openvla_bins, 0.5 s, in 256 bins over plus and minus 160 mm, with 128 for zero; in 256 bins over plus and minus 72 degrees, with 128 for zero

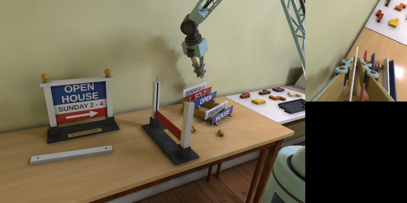R 301 -176 1282, 31 67 67, 71 31 -63, 15. Base. Camera 566, 4 -92 -40

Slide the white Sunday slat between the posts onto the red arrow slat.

128 135 132 128 128 128 22 128 128 128
